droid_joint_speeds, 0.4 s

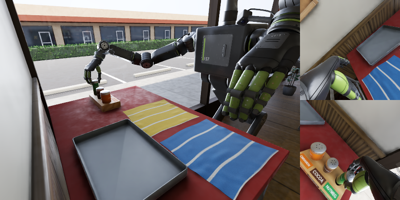R joints 58 43 -19 60 59 -80 -25, 616 -433 917, 0 0 -100, 94 33 0, 29, tips 16 25 124, 21 69 125, 4 69 125, -12 64 122, -28 66 109. L joints 51 63 -19 111 64 -97 28, 474 364 1022, 0 0 -100, -100 0 0, 96, tips 15 12 123, 21 -106 124, 4 -106 125, -13 -107 122, -28 -104 102. Torso joints 360. Base. Camera 793 508 1158, -47 -79 -38, -85 52 -4

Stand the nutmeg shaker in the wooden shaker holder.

[-0.05, -0.01, 0.01, -0.01, 0.00, 0.05, -0.02, 0.86, 0.000, 0.000, 0.000, 0.000, 0.000, 0.000, 0.000, 0.000, 0.000, 0.000, 0.000, 0.000, 0.000, 0.000, 0.000, 0.00, 0.00, 0.00, -0.01, 0.00, 0.00, 0.00, 0.00, 0.000, 0.000, 0.000, 0.000, 0.000, 0.000, 0.000, 0.000, 0.000, 0.000, 0.000, 0.000, 0.000, 0.000, 0.000, 0.000, 0.000, 0.000, 0.000]
